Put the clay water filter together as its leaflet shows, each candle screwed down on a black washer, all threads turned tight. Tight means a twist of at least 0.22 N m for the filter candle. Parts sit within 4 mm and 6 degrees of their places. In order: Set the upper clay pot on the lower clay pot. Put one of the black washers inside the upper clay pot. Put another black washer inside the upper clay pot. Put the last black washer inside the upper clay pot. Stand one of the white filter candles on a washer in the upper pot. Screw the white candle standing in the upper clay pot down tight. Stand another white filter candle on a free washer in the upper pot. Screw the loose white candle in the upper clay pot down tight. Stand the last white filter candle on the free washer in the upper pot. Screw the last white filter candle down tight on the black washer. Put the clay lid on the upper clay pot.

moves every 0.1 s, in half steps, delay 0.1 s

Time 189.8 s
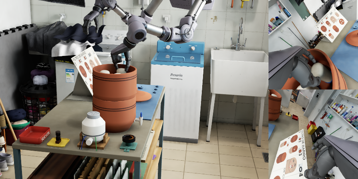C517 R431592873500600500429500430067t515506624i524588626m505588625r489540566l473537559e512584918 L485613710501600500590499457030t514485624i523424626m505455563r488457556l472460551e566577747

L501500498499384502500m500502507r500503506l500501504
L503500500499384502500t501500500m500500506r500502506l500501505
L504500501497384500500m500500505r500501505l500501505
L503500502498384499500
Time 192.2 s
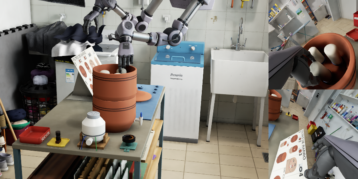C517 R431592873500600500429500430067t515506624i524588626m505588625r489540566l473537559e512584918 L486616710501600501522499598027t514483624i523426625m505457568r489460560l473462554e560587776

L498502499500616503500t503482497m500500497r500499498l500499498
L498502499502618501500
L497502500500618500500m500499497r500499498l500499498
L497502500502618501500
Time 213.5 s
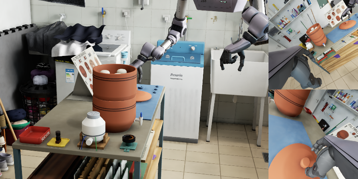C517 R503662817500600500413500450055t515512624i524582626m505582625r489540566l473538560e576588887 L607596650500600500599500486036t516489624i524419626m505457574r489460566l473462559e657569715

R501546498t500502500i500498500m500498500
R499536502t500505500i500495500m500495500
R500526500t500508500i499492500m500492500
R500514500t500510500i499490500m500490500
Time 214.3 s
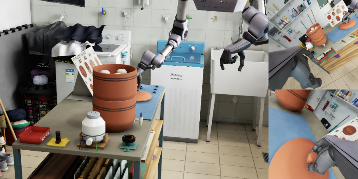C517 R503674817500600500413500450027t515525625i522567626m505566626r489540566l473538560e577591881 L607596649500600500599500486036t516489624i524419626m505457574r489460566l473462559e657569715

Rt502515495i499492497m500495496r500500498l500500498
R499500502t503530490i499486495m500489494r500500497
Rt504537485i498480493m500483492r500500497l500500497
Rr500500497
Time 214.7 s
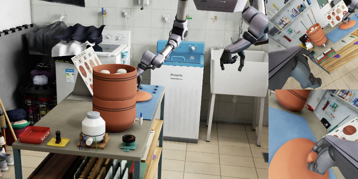C517 R503674817500600500413500450022t515528624i522565625m505565625r489540564l473538558e577591881 L607596649500600500599500486036t516489624i524419626m505457574r489460566l473462559e657569715

R496494499i498480493m500482492r500500497l500500498
Rr500500497l500500498
Rr500500497l500500498
hold
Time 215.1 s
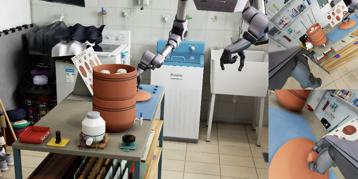C517 R503674817500600500413500450021t515529624i522565625m505564625r489540561l473538556e576591881 L607596649500600500599500486036t516489624i524419626m505457574r489460566l473462559e657569715

Rr500501497l500501498
R500488500
R500474500
R498458499i498479493r500501499l500501498
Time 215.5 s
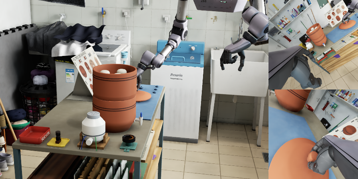C517 R503673817500600500413500450021t515529623i522566625m505564625r488541557l473538553e577591882 L607596649500600500599500486036t516489624i524419626m505457574r489460566l473462559e657569715

R497442495498498499500
R495416486498494499500
R494396478500494500500i498479492r500501499l500501499
R490390467500494500500
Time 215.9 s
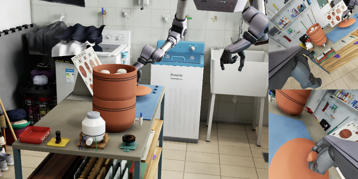C517 R503662816500600499414500449021t515529623i522566626m505564625r488542556l472539551e575588886 L607596649500600500599500486036t516489624i524419626m505457574r489460566l473462559e657569715

R489390459500494500500
R485392450499494502500
R483396444
R481400437500496500500
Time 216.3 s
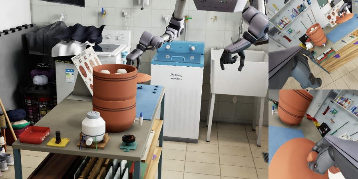C517 R500637806499600499417499445021t514529623i522565625m505564625r488543555l472540551e568589885 L607596649500600500599500486036t516489624i524419626m505457574r489460566l473462559e657569715

R479404430500494500500
R475408425500494500500
R473412421500496500500
R475418419500496500500
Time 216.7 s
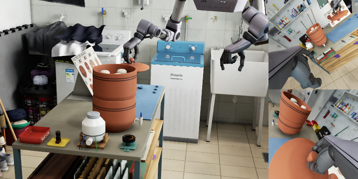C517 R496618791500600499419499442021t514529623i522565625m505564625r488543555l472540551e561595866 L607596650500600500599500486036t516489624i524419626m505457574r489460566l473462559e657569715

R473424415500496500500
R470428413500496500500
R468430408500496500500
R469436407500496500500
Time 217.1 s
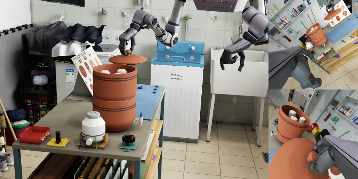C517 R490603773500600500420500439021t514529623i522565625m505564625r488543555l472540551e554596837 L607596649500600500599500487036t516489624i524419626m505457574r489460566l473462559e657569715

R467440403499496502500
R465444399499496502500
R465452402499496502500
R468458408
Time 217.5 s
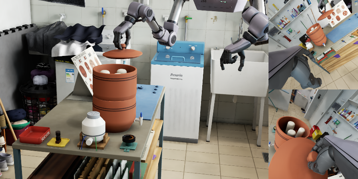C517 R483593752500600500422500437021t514529623i522565625m505564625r488543555l472540551e549588812 L607596650500600500599500486036t516489624i524419626m505457574r489460566l473462559e657569715

R474466423499498502500
R483478451
R492488478t506533486m500482491
hold
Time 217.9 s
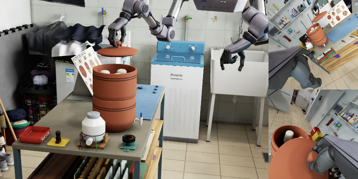C517 R479588739500600500423500436021t514529623i522565625m505564625r488543555l472540551e546582802 L607596649500600500599500486036t516489624i524419626m505457574r489460566l473462559e657569715

hold
hold
R498494499500500500500
R498494493
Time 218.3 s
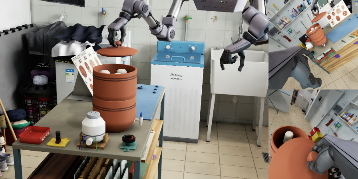C517 R479588739500600500423500436021t516529624i522565625m505564625r488543555l472540551e546582802 L607596650500600500599500486036t516489624i524419626m505457574r489460566l473462559e657569715

R498496468
R497498439t503533486
R497502419
R496504411500500503500
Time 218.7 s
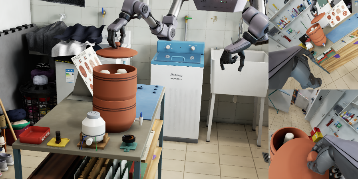C517 R478589730500600500423500436021t516529624i522565625m505564625r488543555l472540551e547577794 L607596650500600500599500486036t516489624i524419626m505457574r489460566l473462559e657569715

R496506411
R496508411
R495512415500500503500
R498516422
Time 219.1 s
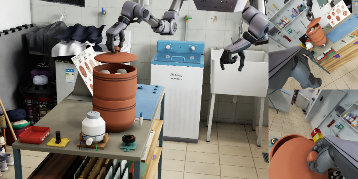C517 R478592711499600501423500436021t515529623i522565625m505564625r488543555l472540551e547567783 L607596650500600500599500486036t516489624i524419626m505457574r489460566l473462559e657569715

R498520445
R498520470499500504500
R499518489
R498514496
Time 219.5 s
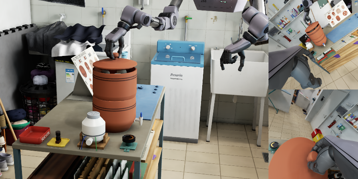C517 R478598701497600502423499436021t515529623i522565625m505564625r488543555l472540551e546562779 L607596650500600500599500486036t516489624i524419626m505457574r489460566l473462559e657569715

R497510498
R498512499t503525491i499484495m500486494
R498508499t501509498i500494499m500495499
Rt500499500i500501500m500501500
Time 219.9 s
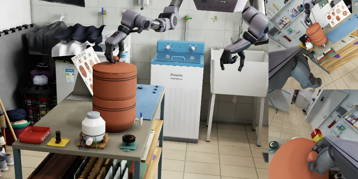C517 R477601701497600501423499436021t515529624i522565625m505564625r488543555l472540551e546562780 L607596650500600500599500486036t516489624i524419626m505457574r489460566l473462559e657569715

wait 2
Rt500500499i500501500m500501500
Rt500498500i500502500m500503500
Rt500494500i501506500m500507500r500499503l500499502
Rt500490500i501509499m500510499r500499505l500499504
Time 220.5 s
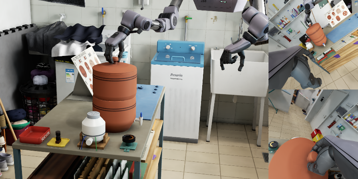C517 R477601701497600501423498436029t515525624i522569626m505568625r488543555l472540551e546562780 L607596649500600500599500486036t516489624i524419626m505457574r489460566l473462559e657569715

R502500501t500489501i501510500m500511500r500499505l500499504
R502498501t500490501i501510500m500510500r500499506l500499505
Rt500493500i501507500m500508500r500499505l500499504
R500498500t500496500r500499504l500499504
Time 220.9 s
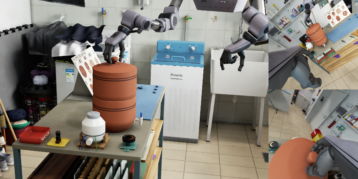C517 R477601701497600501423498436054t515512625i524581625m505581625r489541563l473538557e546562780 L607596649500600500599500486036t516489624i524419626m505457574r489460566l473462559e657569715

R500496500i500502500m500502500
hold
R500496500r500500501
R500486500
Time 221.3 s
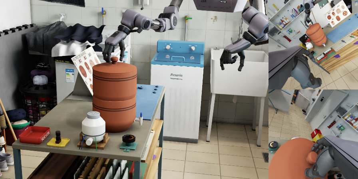C517 R477600701497600501423499436060t515509624i524584625m505585625r489540566l473538560e546562780 L607596649500600500599500486036t516489624i524419626m505457574r489460566l473462559e657569715

R500464500
R506450505t500497500i500503500m500503500
R517450514t500493500i501507500m500507500
R533450526t500490500i501509500m500510500
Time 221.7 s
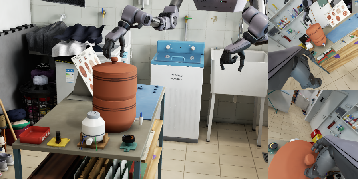C517 R478592702497600501423498436064t515508624i524586625m505586625r489540566l473538560e548562779 L607596649500600500599500486036t516489624i524419626m505457574r489460566l473462559e657569715

R546438536t500489500i501510500m500510500
R550438540t500489500i501510500m500510500
R546452539t500490499i501508500m500510500
R535472527t500493499i500505500m500508500
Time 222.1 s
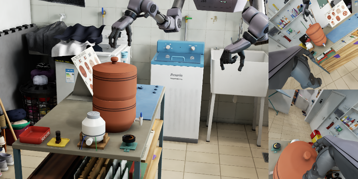C517 R488580709496600501423498436092t515493624i525600625m505600625r489540566l473538560e556567781 L607596649500600500599500486036t516489624i524419626m505457574r489460566l473462559e657569715

R516488512i500504499m500505500
hold
R500500500501500498500
hold
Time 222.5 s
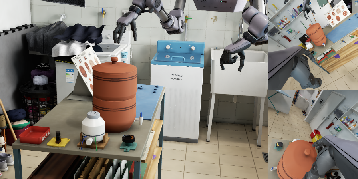C517 R491577712497600501423498436096t515488623i526605625m505606625r489540566l473538560e557568780 L607596649500600500599500486036t516489624i524419626m505457574r489460566l473462559e657569715

hold
hold
hold
hold
